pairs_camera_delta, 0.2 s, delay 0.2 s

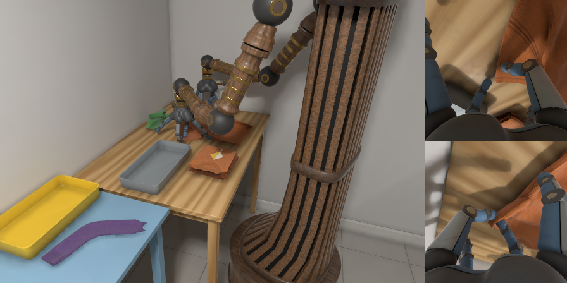R -35 -228 1977, -1 88 47, -57 38 -73, 1, tips 0 -12 174, 116 0 177, 0 9 172, -123 0 175. L -160 -25 1658, -2 88 47, 27 -45 85, 40, tips 0 30 179, 146 0 157, 0 -30 179, -146 0 157. Base. Camera 1580, 2 -88 -47

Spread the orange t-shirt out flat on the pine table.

R: position x=+0 y=+0 z=+0 rotation rx=+0.1 ry=+0.0 rz=+0.0 grip=-1 thumb thumb_x=+0 thumb_y=+3 thumb_z=-2 index index_x=+0 index_y=+0 index_z=+0 middle middle_x=+0 middle_y=-3 middle_z=-2 ring ring_x=-6 ring_y=+0 ring_z=-5 | L: position x=+0 y=+3 z=+2 grip=+1 thumb thumb_x=+0 thumb_y=+0 thumb_z=+0 index index_x=+0 index_y=+0 index_z=+0 middle middle_x=+0 middle_y=+0 middle_z=+0 ring ring_x=-1 ring_y=+0 ring_z=+0 | base forward=+0 left=+0 turn_left=+0.0
